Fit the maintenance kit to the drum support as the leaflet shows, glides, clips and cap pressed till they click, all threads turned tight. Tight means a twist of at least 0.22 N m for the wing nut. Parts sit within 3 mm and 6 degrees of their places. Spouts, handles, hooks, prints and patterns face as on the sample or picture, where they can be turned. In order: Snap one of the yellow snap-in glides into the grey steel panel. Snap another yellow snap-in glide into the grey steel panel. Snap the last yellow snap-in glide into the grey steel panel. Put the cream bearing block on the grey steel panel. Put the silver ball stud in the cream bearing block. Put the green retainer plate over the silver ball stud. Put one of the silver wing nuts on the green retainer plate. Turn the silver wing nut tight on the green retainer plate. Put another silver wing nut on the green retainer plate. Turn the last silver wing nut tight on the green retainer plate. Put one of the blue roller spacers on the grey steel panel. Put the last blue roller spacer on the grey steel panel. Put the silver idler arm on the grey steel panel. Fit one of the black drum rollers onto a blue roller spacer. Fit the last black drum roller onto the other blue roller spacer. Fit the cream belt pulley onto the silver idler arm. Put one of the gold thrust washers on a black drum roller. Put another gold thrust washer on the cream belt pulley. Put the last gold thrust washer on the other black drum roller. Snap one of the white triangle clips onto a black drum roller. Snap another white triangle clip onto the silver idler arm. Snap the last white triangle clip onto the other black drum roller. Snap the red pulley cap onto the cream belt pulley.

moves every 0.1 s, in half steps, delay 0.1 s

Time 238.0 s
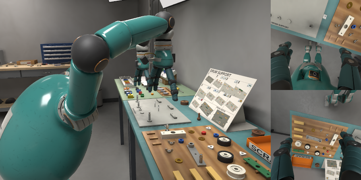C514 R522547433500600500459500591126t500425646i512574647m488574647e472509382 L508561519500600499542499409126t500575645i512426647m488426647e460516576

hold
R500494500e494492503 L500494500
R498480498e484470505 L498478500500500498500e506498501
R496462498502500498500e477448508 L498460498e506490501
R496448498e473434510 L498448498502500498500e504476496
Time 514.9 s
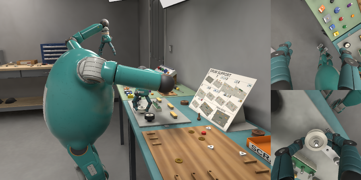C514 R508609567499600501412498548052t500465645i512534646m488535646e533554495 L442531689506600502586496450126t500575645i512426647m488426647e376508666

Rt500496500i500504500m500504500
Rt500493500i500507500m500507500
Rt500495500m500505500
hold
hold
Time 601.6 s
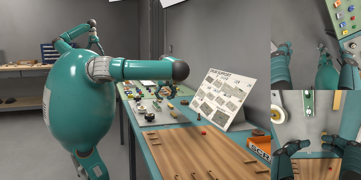C514 R544592554502600502598497521027t500478629i512521631m488521631e546537482 L417531684505600503594496466126t500575645i512426647m488426647e357508650

R568500386
R567500388
R568500386
R568500386
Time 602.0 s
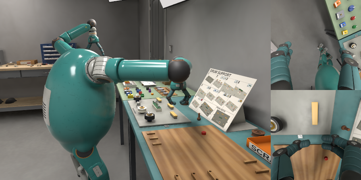C514 R559592529502600501598498521027t500478629i512521631m488521631e541533458 L417531684505600503594496466126t500575645i512426647m488426647e357508650

R568500386
R567502388
R567510388498500500500
R561522396
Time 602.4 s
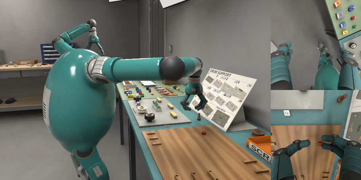C514 R573592504502600501598498521027t500478629i512521631m488521631e532529442 L417531684505600503594496466126t500575645i512426647m488426647e357508650

R546550424
R526572456e497516494
R511568483e504516504
R504548496
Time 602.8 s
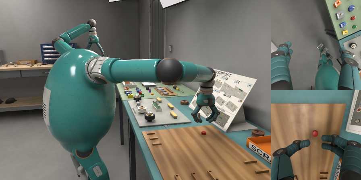C514 R581604490501600500598499521027t500478629i512521631m488521631e529530438 L417531684505600503594496466126t500575645i512426647m488426647e357508650

R500524502
R498508500
hold
hold
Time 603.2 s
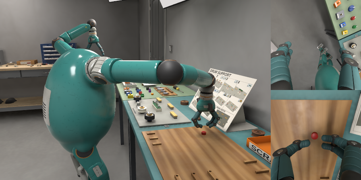C514 R581608490502600500598498521027t500478629i512521631m488521631e529532438 L417531684505600503594496466126t500575645i512426647m488426647e357508650

hold
R496520500
R492538501
R492540501
R498526500
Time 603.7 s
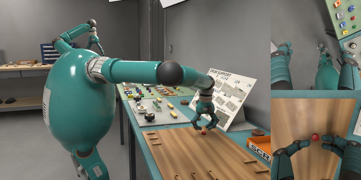C514 R580612490502600500598498521027t500478629i512521631m488521631e529533438 L417531684505600503594496466126t500575645i512426647m488426647e357508650

R500514500
R500504500
hold
Rt500505500i500496500m500496500
Ri500495500m500495500
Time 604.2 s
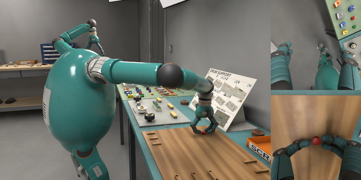C514 R580616490502600500598498521027t500478629i512521631m488521631e530535438 L417531684505600503594496466126t500575645i512426647m488426647e357508650

Rt500505500m500495500
Rt500503500i500495500m500495500
Rt500502500i500495500m500495500
Rt500502500i500495500m500495500
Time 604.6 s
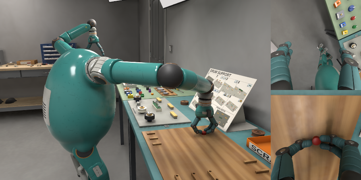C514 R580616490502600500598498521017t500483629i512516631m488516631e530535438 L417531684505600503594496466126t500575645i512426647m488426647e357508650

Rt500498500i500498500m500495500
Rt500500499i500499499m500499499
Rt500503497i500498498m500498498
Rt500505497i500498498
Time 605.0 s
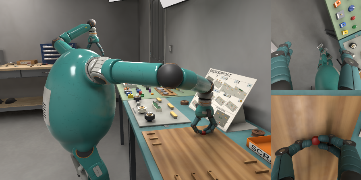C514 R580616490502600500598498521015t500482630i512514631m488513631e530535438 L417531684505600503594496466126t500575645i512426647m488426647e357508650

Rt500503499i500498499m500499499
Rt500503499m500498499
hold
Rt500504499i500496499m500497499
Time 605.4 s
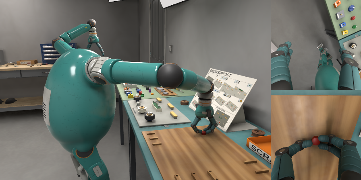C514 R580616490502600500598498521014t500483629i512514630m488513631e530535438 L417531684505600503594496466126t500575645i512426647m488426647e357508650

hold
R500498500i500495498m500496498
R500486500t500505498
R500470500
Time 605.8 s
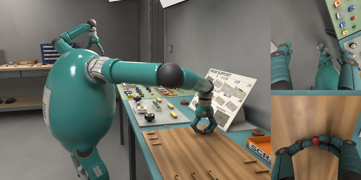C514 R580615490502600500598498521014t500483629i512514631m488513631e529535438 L417531684505600503594496466126t500575645i512426647m488426647e357508650

R500444500
R496424504498498500500
R478410524498490500500m500495498
R456416546500484500500i500494497
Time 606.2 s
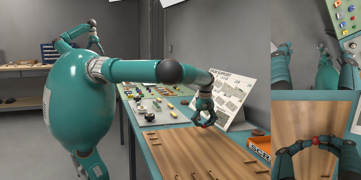C514 R580604490502600500598498522013t500483629i512514631m488513631e528530437 L417531684505600503594496466126t500575645i512426647m488426647e357508650

R432444570500484500500
R413478588500484502500t500506497m500495497
R408498596500482502500
R408502598500482502500
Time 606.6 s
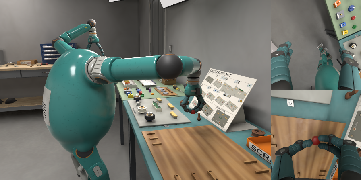C514 R566592504502600500594498533013t500483629i512514631m488513631e529527439 L417531684505600503594496466126t500575645i512426647m488426647e357508650

R408500596500482502500e537518557
R406500596500482502500e540518569
R406500596500482502500
R406502596500482502500
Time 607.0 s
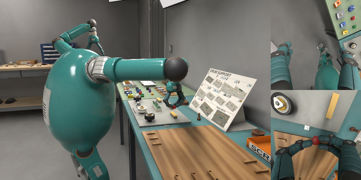C514 R547592525502600500589498545013t500483629i512514631m488513631e537531451 L417531684505600503594496466126t500575645i512426647m488426647e357508650

R408500596502484502500
R408500596502484502500
R408500594500482502500
R408502594500482502500
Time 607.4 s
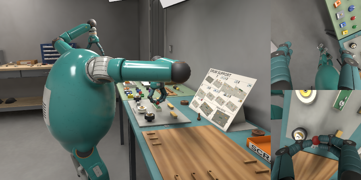C514 R527592546501600501583499556013t500483629i512514631m488513631e545537473 L417531684505600503594497466126t500575645i512426647m488426647e357508650

R419512585500484502500
R434526570502486502500
R459536542502492500500
R483538515
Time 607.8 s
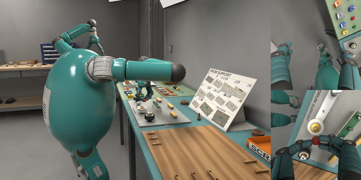C514 R510595565500600501575499566013t500483629i512514631m488513631e545542499 L417531685505600503594496466126t500575645i512426647m488426647e357508650

R498524500
hold
R500500500
hold
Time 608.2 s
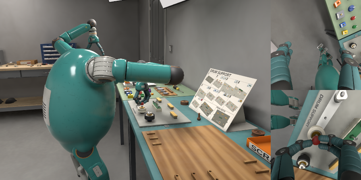C514 R508600567501600501574499567013t500483629i512514631m488513631e544545501 L417531684505600503594496466126t500575645i512426647m488426647e357508650

hold
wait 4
R500504500
R500508500502500498500
R500510502504498498500t500505498m500494497
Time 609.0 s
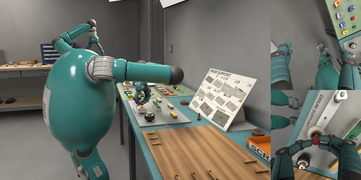C514 R507601567501600501574499567013t500483629i512514631m488513631e544546501 L417531684505600503594496466126t500575645i512426647m488426647e357508650

R500510502
R500510500500500500500
R500508500
R500508500
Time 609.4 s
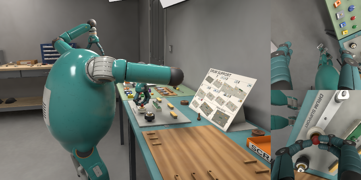C514 R507603567501600502574497567013t500483630i512514631m488513631e544547501 L417531684505600503594496466126t500575645i512426647m488426647e357508650

R500510500
R500510500
R500510500
R500512500
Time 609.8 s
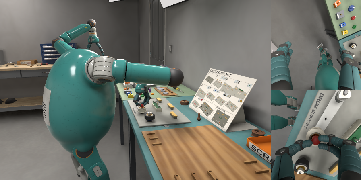C514 R507604567502600503574497567013t500483629i512514631m488513631e544548501 L417531684505600503594496466126t500575645i512426647m488426647e357508650

R500500500
hold
hold
hold
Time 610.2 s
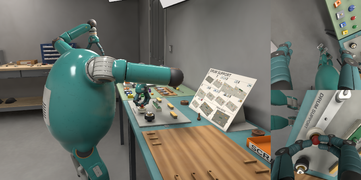C514 R507604567501600502574497567013t500483629i512513631m488513631e544548501 L417531684505600503594497466126t500575645i512426647m488426647e357508650

hold
hold
R500506498t500508497i500492496m500493496
R500512498t500516491i500486492m500487492
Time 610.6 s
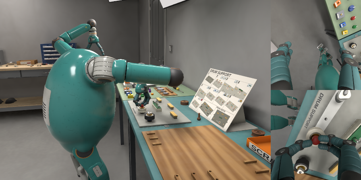C514 R507604567502600502574497567013t500483629i512513631m488513631e544548501 L417531684505600503594496466126t500575645i512426647m488426647e357508650

R500516498t500523485i500480487m500481487
R500522498t500525483i500478485m500479486
R500526500t500525481i500478486
R500530500
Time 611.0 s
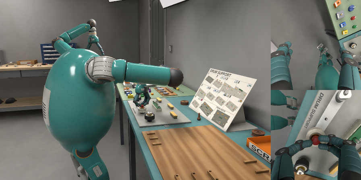C514 R507605567502600503574497567013t500483628i512514630m488513630e544548501 L417531684505600503594496466126t500575645i512426647m488426647e357508650

hold
hold
R500522498
R500514498
R500506498
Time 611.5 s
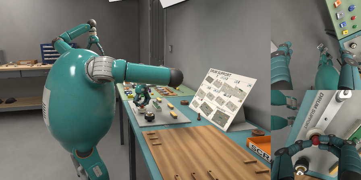C514 R507605567502600503574497567013t500483628i512514630m488513630e544548501 L417531684505600503594497466126t500575645i512426647m488426647e357508650

R500500498t500520487i500483490m500483490
R500500500t500507496i500493497m500494497
R500500500t500499499i500500499m500500499
Rt500497499i500502499m500502499
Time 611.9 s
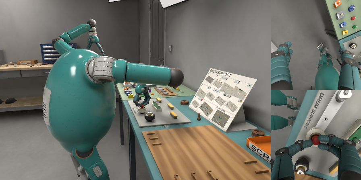C514 R507604567501600502574497567013t500484629i512514631m488513631e544548501 L417531684505600503594496466126t500575645i512426647m488426647e357508650

Rt500496499i500504499m500504499
Rt500495500i500505500m500505500
Rt500496501i500507500m500507500
Rt500498501m500507500
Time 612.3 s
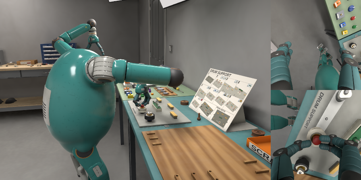C514 R507605567502600502574497567020t500480628i512517630m488516630e544548501 L417531684505600503594496466126t500575645i512426647m488426647e357508650

Rt500499501i500503500m500504500
Rt500500501m500501501
hold
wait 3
R500496500
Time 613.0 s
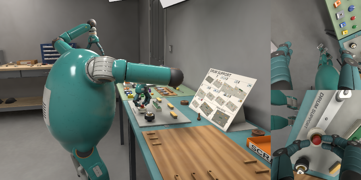C514 R507604567502600502574497567027t500478629i512522630m488521631e544548501 L417531684505600503594496466126t500575645i512426647m488426647e357508650

R500478500
R500454500
R500432498
R498418496t500496500i500504501m500504500
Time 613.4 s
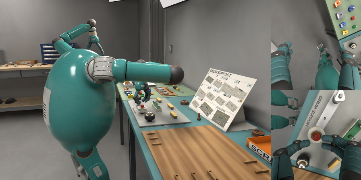C514 R507598567502600503574497567027t500478629i512522630m488521631e544545501 L417531684505600503594496466126t500575645i512426647m488426647e357508650

R495410490t500488502i500512503m500513502
R493412487t500485508i500520514m500521513
R490416483t500480515i500519515m500520515
R488422481t500486513e497438492
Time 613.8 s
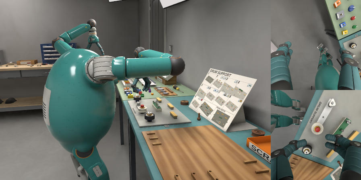C514 R506578565502600503574497567053t500466634i512536639m488536639e545534501 L417531684505600503594496466126t500575645i512426647m488426647e357508650

R491440485i500506505m500506505e497434488
R493456489e495450492
R495478494
Rt500499500
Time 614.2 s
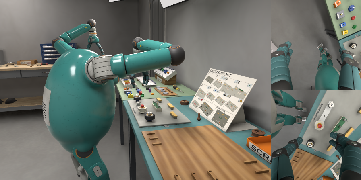C514 R504566562502600503574497567074t500454646i512545647m488546646e545522499 L417531684505600503594496466126t500575645i512426647m488426647e357508650

hold
hold
R500500500
hold
